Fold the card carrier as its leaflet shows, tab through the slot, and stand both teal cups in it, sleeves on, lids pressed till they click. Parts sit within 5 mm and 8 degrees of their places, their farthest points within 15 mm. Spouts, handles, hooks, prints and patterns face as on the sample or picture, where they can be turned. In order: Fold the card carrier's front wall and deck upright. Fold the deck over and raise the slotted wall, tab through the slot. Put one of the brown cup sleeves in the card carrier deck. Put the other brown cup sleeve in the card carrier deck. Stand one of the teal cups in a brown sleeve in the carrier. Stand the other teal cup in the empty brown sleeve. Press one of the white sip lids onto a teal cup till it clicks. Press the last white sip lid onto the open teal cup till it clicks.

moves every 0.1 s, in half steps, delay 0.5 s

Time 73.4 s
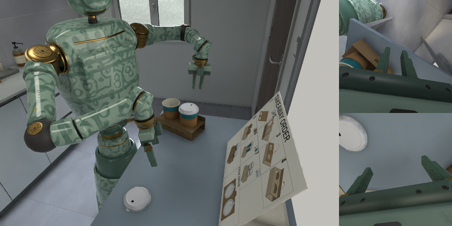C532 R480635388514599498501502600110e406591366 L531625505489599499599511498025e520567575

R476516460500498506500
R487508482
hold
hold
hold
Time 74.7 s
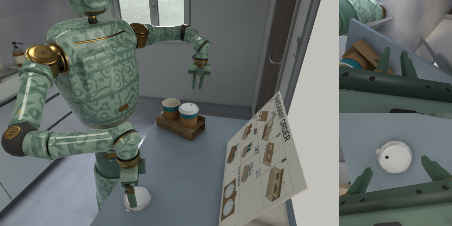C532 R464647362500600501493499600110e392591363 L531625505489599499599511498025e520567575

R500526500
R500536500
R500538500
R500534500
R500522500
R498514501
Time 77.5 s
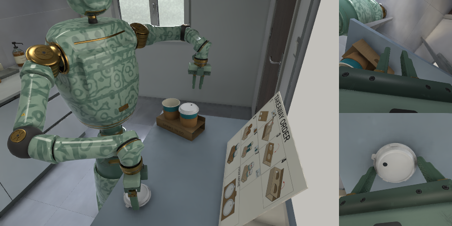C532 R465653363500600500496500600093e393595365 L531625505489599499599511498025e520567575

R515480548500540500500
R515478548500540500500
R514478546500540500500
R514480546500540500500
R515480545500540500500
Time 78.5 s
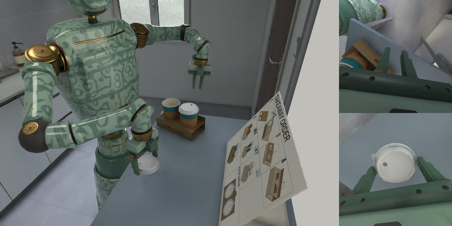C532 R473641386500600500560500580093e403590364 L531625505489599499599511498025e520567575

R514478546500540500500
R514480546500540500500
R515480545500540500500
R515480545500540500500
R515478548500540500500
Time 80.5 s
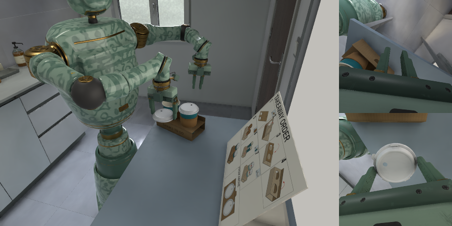C532 R489620434500600499587500451093e440566380 L531625505489599499599511498025e520567575

R514494546500540500500
R514500546502540499500
R515500545502538499500
R514504546500538500500e521494543
R514506546499540498500e521494546
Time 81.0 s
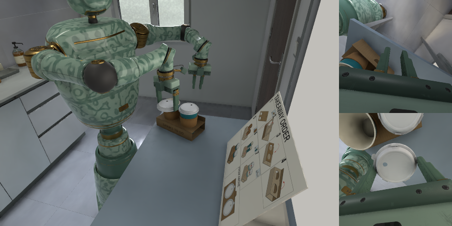C532 R493615446500600499565499424093e447557389 L531625505489599499599511498025e520567575

R514510546499540498500e518500542
R515512545499538498500e517500544
R514518544502538499500e515502542
R513518539502534499500
R507514526502522499500
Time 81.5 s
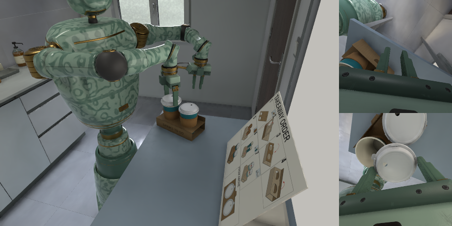C532 R497616459500600499533499406093e454553400 L531625505489599499599511498025e520567575

hold
R498500501500500500500
R499498498
hold
R498500501
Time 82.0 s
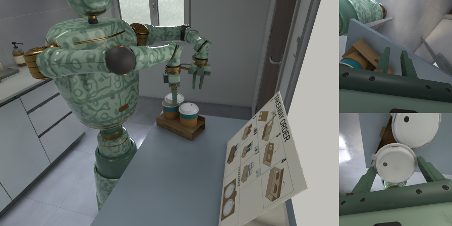C532 R501620470500600499501499400093e458553412 L531625505489599499599511498025e520567575

R501504507500506500500
R502510511500510500500
R502508509500508500500
hold
hold
hold
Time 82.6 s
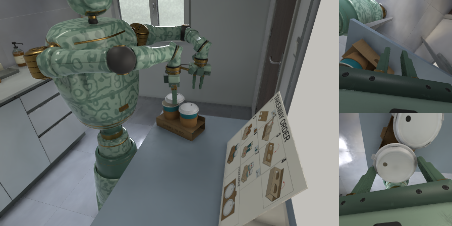C532 R501620470500600499500499400093e458554413 L531625505489599499599511498025e520567575

hold
R494500502
R487502503
R477506504
R474510504502500499500
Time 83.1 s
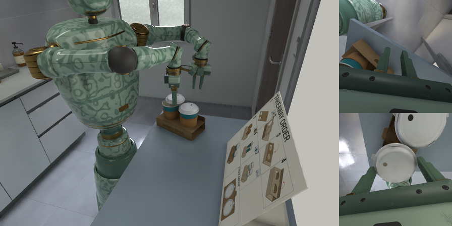C532 R501622472500600499495499400093e459554415 L531625505489599499599511498025e520567575

R480510504
R489510502
R496512501
R498514501
R498514501
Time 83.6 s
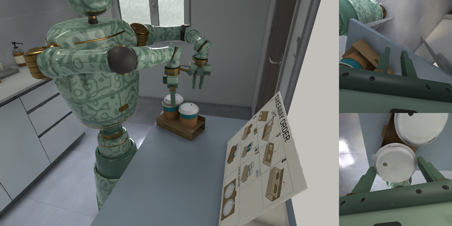C532 R499623472500600499495499400093e459554414 L531625505489599499599511498025e520567575

R500516500
R498520501
R498526501
R498522501
R498524501
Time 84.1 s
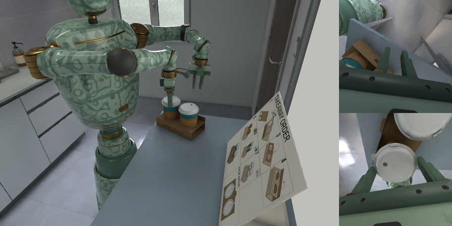C532 R496626473501600500495500400093e459556413 L531625505489599499599511498025e520567575

hold
hold
R498518501 L503500500500500500540
R498512501 L501500502500500500540
R498506501 L501500502500500500540
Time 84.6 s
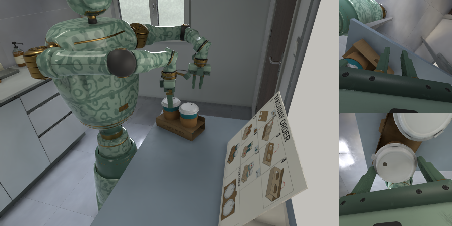C532 R496627473501600499494499400093e459556414 L531625505489599499599511498025e520567575

R498500501501500502517 L500498500500500500540
L500498500500500500540
hold
hold
R500496500
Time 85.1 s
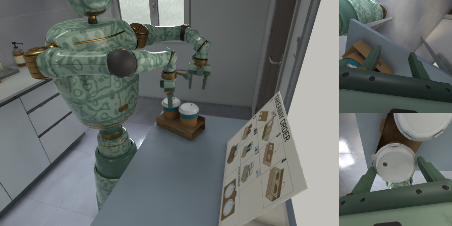C532 R496627473501600499495499400093e459556413 L531625505489599499599511498065e520567575

R500488500
R499476498
R497452500
R500430500
R500418500
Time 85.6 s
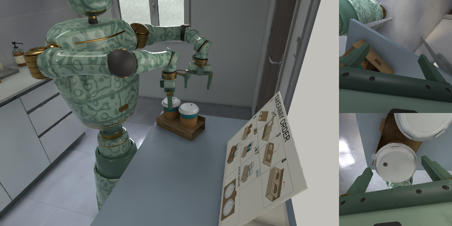C532 R496627473501600500495500400110e459556413 L531625505489599499599511498110e520567575

R500420500
R500440500
R500466500
R498486501
hold
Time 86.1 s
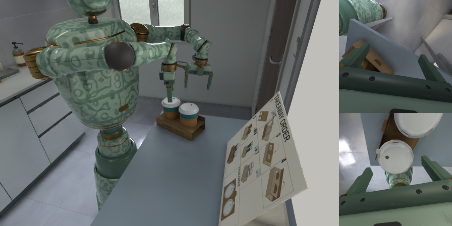C532 R496616473501600500495500400110e458550413 L531625505489599499599511498110e520567575

hold
R499500498
hold
hold
hold
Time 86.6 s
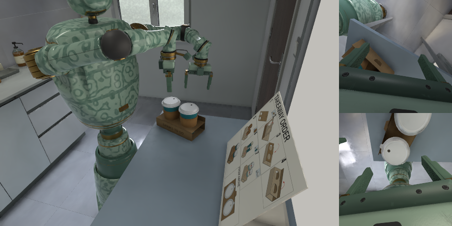C532 R496605473501600500495500400110e457542413 L531625505489599499599511498110e520567575

hold
hold
hold
hold
hold
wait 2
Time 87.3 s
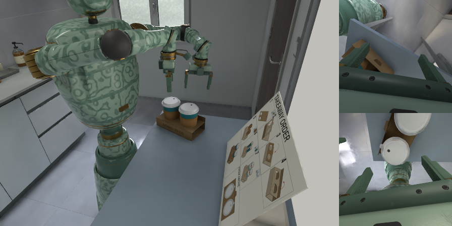C532 R496605473501600500495500400110e456542413 L531625505489599499599511498110e520567575

hold
hold
hold
hold
hold
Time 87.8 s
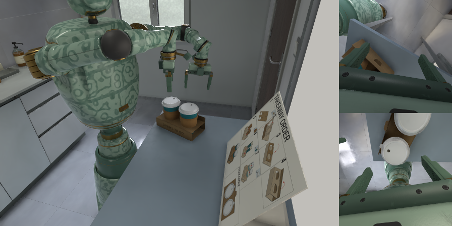C532 R496605473501600500495500400110e456542413 L531625505489599499599511498110e520567575

done
